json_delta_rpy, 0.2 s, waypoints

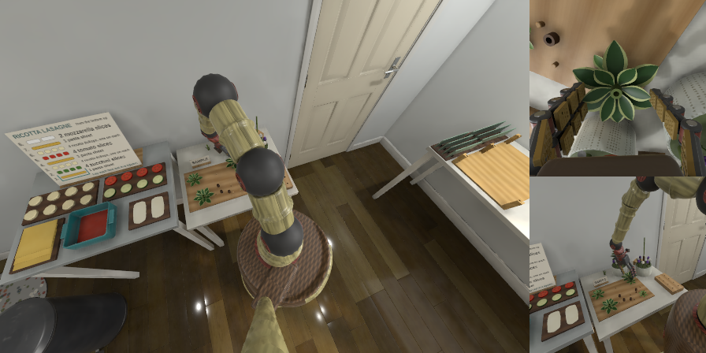R 523 -315 80, -18 -22 -96, 97 -19 -14, 86. Base. Camera 15 131 959, 27 -43 -86, -84 -54 0

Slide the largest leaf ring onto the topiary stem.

{"arm": {"position": {"x": -6.9, "y": 1.5, "z": 5.0}, "rotation": {"roll": 0.6, "pitch": -0.3, "yaw": -0.4}}, "base": {"forward": 0.1, "left": -0.7, "turn_left": 0.0}}
